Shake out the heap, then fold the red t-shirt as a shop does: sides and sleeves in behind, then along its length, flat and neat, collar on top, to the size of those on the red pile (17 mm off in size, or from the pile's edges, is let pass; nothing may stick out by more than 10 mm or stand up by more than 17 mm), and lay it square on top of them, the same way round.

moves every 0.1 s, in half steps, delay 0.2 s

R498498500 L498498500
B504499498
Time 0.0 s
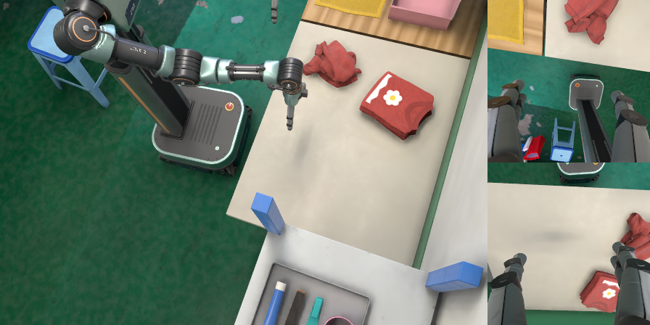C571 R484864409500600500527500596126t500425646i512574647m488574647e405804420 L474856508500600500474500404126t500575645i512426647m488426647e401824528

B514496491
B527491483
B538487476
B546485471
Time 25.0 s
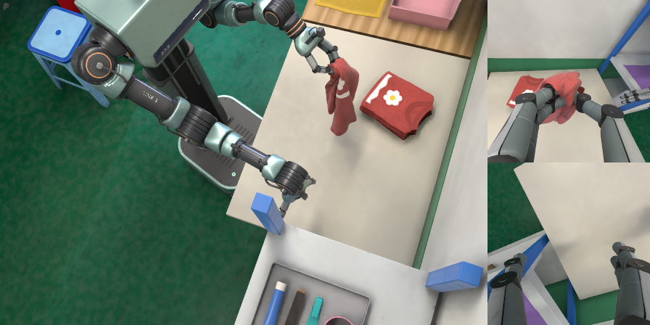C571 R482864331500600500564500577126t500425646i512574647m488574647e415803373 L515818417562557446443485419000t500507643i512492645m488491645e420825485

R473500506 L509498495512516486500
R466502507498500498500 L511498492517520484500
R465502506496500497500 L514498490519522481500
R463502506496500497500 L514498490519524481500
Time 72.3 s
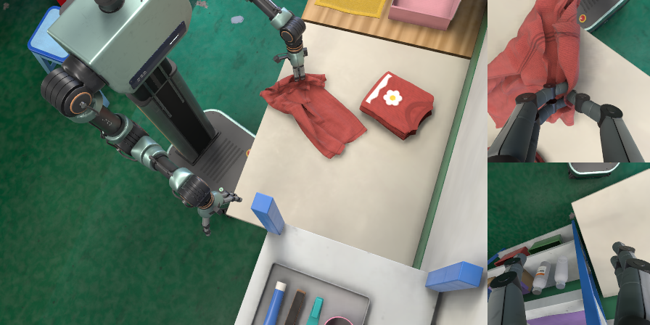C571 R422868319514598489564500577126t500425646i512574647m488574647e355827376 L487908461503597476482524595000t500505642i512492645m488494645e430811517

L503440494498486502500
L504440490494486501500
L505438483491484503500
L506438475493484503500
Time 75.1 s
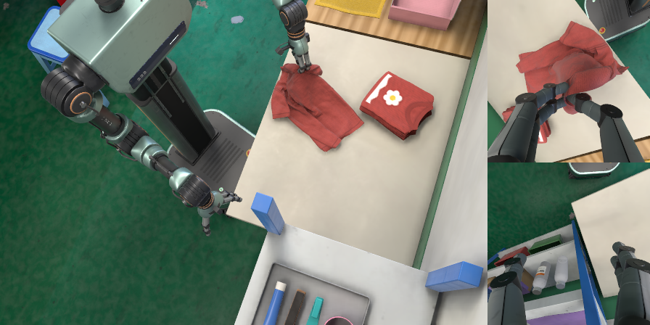C571 R422868319514598489564500577126t500425646i512574647m488574647e355827376 L490878453506595470457530585000t500505642i512492645m488494645e445793531

hold
hold
hold
hold
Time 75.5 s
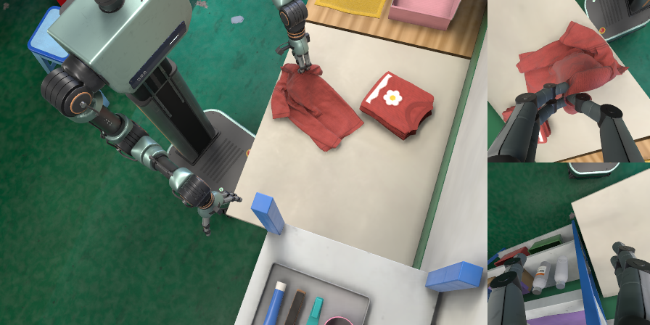C571 R422868319514598489564500577126t500425646i512574647m488574647e355827376 L490878453506595470457530585000t500505642i512492645m488494645e444793531

L496498499
L494498497 B500501500
L493498495 B500503500
L493496493 B500505500
L491498492 B500506500
L489498490 B500507500
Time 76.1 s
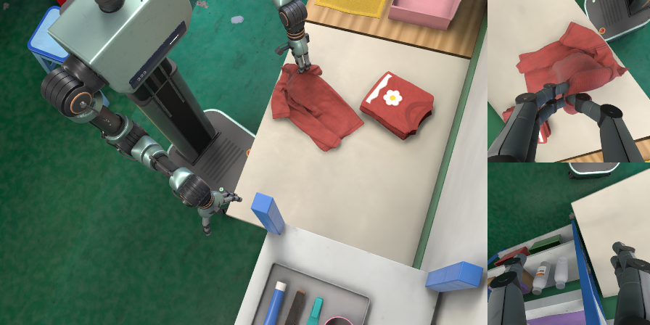C571 R422868320514598489564500577126t500425646i512574647m488574647e355827376 L490878453506595470457530585000t500505642i512492645m488494645e444793531

L488498488 B500508500
L486498486 B500510500
L484498483 B500511500
L483498481 B500512500
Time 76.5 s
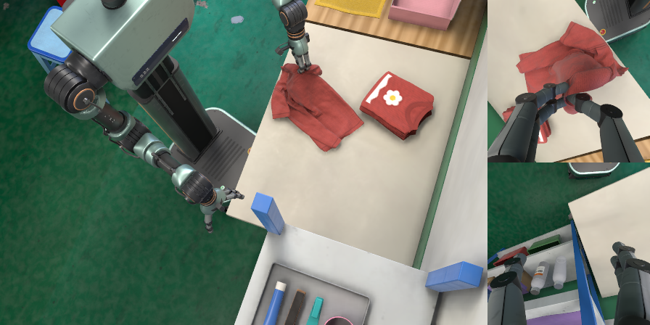C571 R424868322514598489564500577126t500425646i512574647m488574647e357827378 L490878453506595470457530585000t500505642i512492645m488494645e444796532

L481498479 B500513500
L481498479 B500514501
L479498478 B500515501
L478498476 B500516500
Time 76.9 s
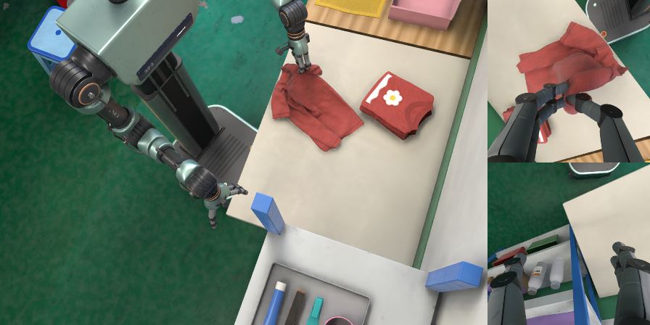C571 R427868326514598489564500577126t500425646i512574647m488574647e360827382 L490878453506595470457530585000t500505642i512492645m488494645e442801533

L478498476 B500516500
L478498476 B500516500
L476498474 B500516500
L476498474 B500517500
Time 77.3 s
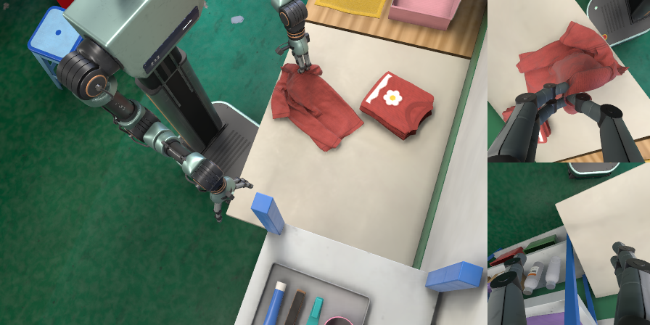C571 R432868331514598489563500577126t500425646i512574647m488574647e364827387 L490878453506595470457530585000t500505642i512492645m488494645e439808533

L476498472 B500517500
L478498474 B500517500
L478498476 B500516501
L478498474 B500516501
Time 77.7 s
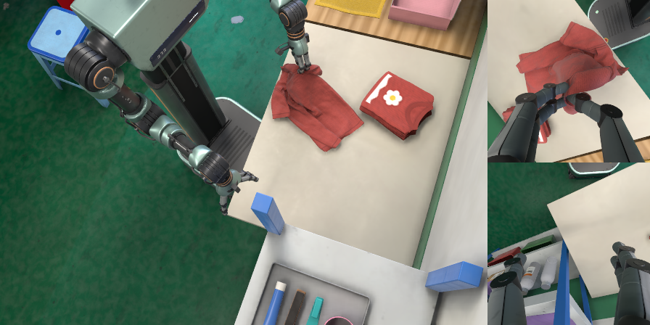C571 R436868337514598489563500577126t500425646i512574647m488574647e369827393 L490878453506595470457530585000t500505642i512492645m488494645e436814531

L478498474 B500516500
L478498476500502500500 B500516500
L479498478 B500515500
L481498481 B500514500
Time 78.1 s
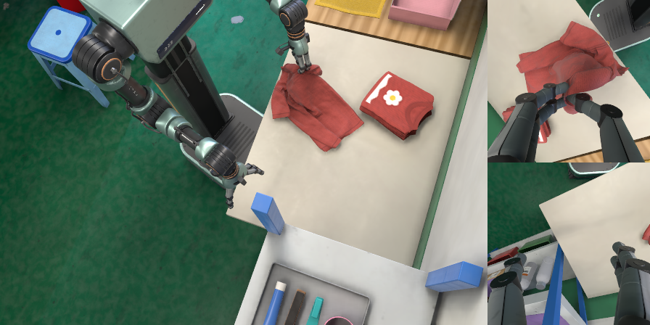C571 R441868342514598489563500577126t500425646i512574647m488574647e373827398 L490878453506595470457530585000t500505642i512492645m488494645e432818528

L481498481 B500513500
L483498481 B500512500
L486498484 B500510500
L486498486 B500509500
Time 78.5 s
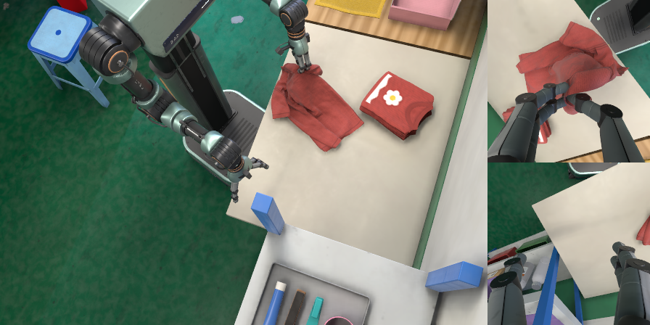C571 R445868347514598489563500577126t500425646i512574647m488574647e377827403 L490878453505595470458530586000t500505642i512492645m488494645e429820526

L488498488 B500508500
L489498490 B500507500
L491498492 B500506500
L493498495 B500504500
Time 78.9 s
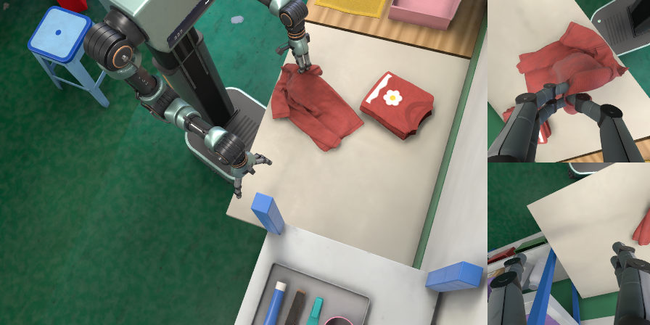C571 R447868350514598489563500577126t500425646i512574647m488574647e380827406 L490878453505595470458530586000t500505642i512492645m488494645e427821523

B500502500
L496498499
hold
hold
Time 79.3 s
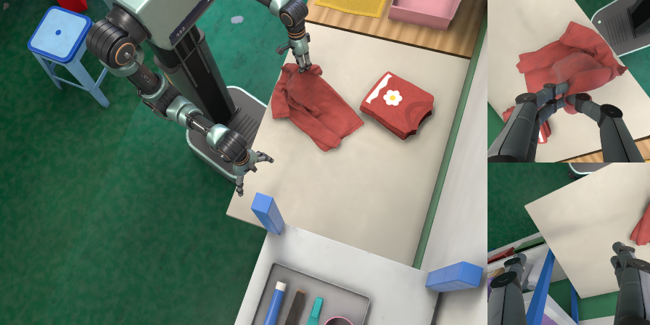C571 R449868352514598489563500577126t500425646i512574647m488574647e381827408 L491878453505595470458530586000t500505642i512492645m488494645e427821522

hold
hold
hold
hold
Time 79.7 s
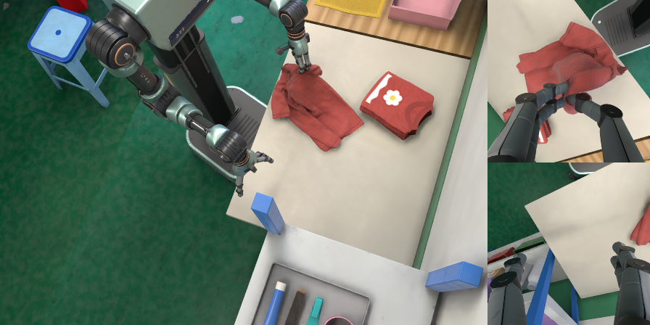C571 R448868351514598489563500577126t500425646i512574647m488574647e381827408 L490878453506595470458530586000t500505642i512492645m488494645e426821522

hold
R500498502502502500500t500502500i500498500m500498500 L505492497498498500500
R504498503506506499500t500504502i500497501m500497501 L514484490496496499500
R510498504512512498500t500503500i500497500m500497500 L526472480494492501500
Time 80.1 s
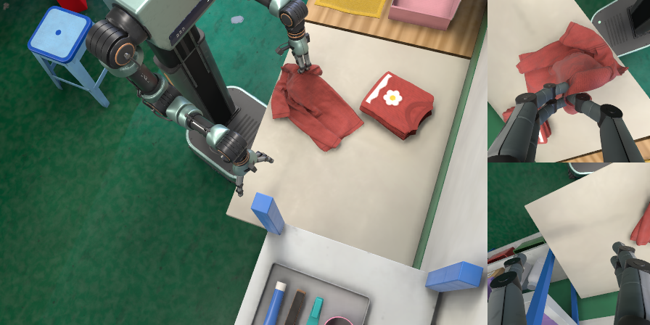C571 R448868351514598489563500577126t500425646i512574647m488574647e381827408 L490878453505595470458530586000t500505642i512492645m488494645e426821522

R513498504519516497500t500506502i500496502m500496502 L537462470492488501500
R518496503523520498500t500514503i500490503m500490503 L547454461490484500500
R520496503527524498500t500502499i500497499m500497499 L552448456488482500500
R520496503527526496500t500499498i500500498m500500498 L550444453486482500500
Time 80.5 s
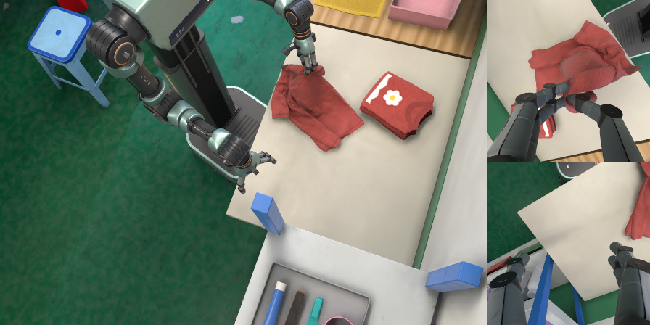C571 R451868352515599498570491570122t500431647i512570648m488570648e382827403 L497872448507593465452534581000t500505642i512492645m488494645e432823520

R519498505527526496500t500497497i500502497m500502497 L548444453484480499500
R519498507527524496500t500500499i500501500m500501500 L544446456486480502500
R519496507527524496500t500508502i500493502m500493502 L540448456486482502500
R519496505527524496500t500503500i500497500m500497500 L538448455486484502500
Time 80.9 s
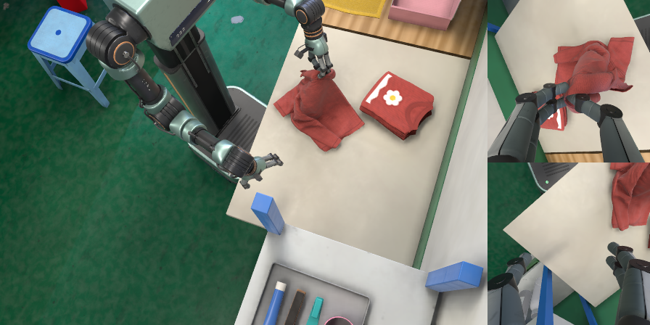C571 R456868353518597515582477553116t500433646i512566647m488566647e385825395 L508861437513589457441541569000t500505642i512492645m488494644e441826514

R520498503527524494500t500505501i500497501m500497501 L536446455485484504500
R520498503527524494500t500512501i500492501m500492501 L534446453485486504500
R519498507529526497500t500500499i500498499m500498499 L534446451483488505500
R519496507527526496500t500499498i500500498m500500498 L532446451483488507500
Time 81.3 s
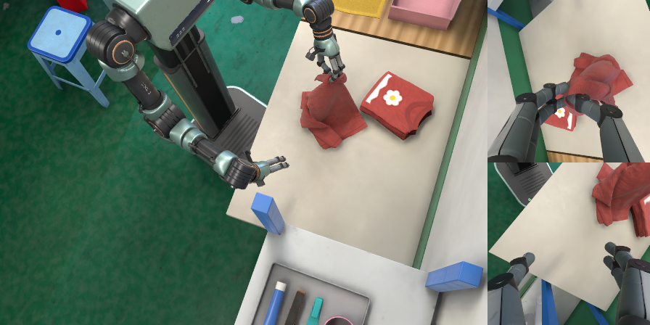C571 R461867354525592530589466532107t500439647i512563648m488563648e386824388 L516849427516585450432546557000t500505642i512492645m488494644e450827507

R521498507527524496500t500497498i500500498m500500498 L532446453485486508500
R519498505527524496500i500501499m500501499 L524448455485488506500
R519498505527524496500t500506501i500494501m500494501 L517454458485488506500
R519498507527524496500t500503500i500497500m500497500 L511458459485488508500
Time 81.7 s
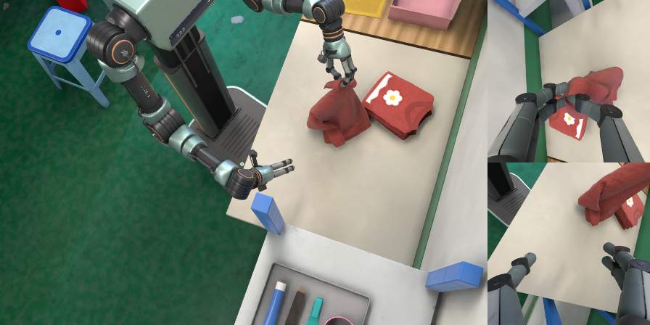C571 R466867356534584543591460507101t500441646i512559647m488559647e386822383 L524838416517580442425548544000t500505642i512492645m488494644e458827497

R517498507527524496500t500505501i500495501m500495501 L504464460485490508500
R517498507525526496500t500513501i500490501m500490501 L498468463486492510500
R519498507525526496500t500501500i500496500m500496500 L496470465488494512500
R519498507527524496500t500499499i500497499m500497499 L495472467490496515500
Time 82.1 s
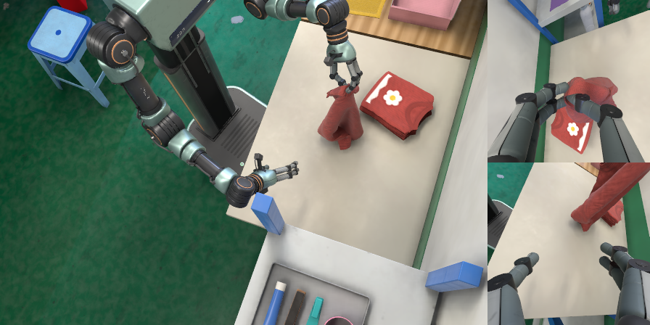C571 R470867357544573552589459482092t500446646i512555647m488555647e386821380 L526830406517574435419548533000t500505642i512492645m488494644e461826489

R521498507527524496500t500497499i500499499m500499499 L495474467490496515500
R521498509527526496500t500501499 L495474467490496515500
R519498509527524496500i500498500m500498500 L493478468492496515500
R519498509527524496500t500511500i500490500m500490500 L493478468490498515500
